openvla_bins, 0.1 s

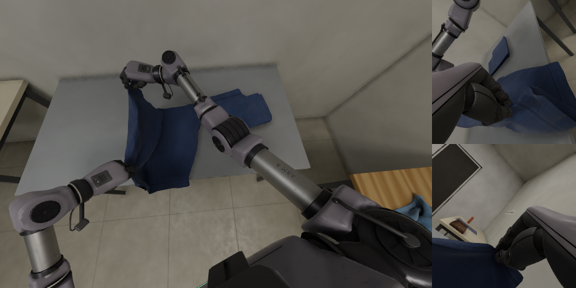R -355 -234 582, -75 19 63, -66 -21 -72, 0, tips 15 37 125, 21 49 125, 5 49 126, -11 47 121, -28 48 110. L -318 112 529, -11 3 99, -85 51 -11, 0, tips 14 -38 125, 21 -52 126, 5 -52 128, -11 -47 122, -28 -48 109. Base. Head -25 69. Camera 726, 0 -36 -93

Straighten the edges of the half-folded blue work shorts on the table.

127 127 127 128 127 128 1 128 128 128 128 128 128 128 128 128 128 128 128 128 128 128 127 127 128 128 128 128 0 128 128 128 128 128 128 128 128 128 128 128 128 128 128 128 128 128 128 128 128
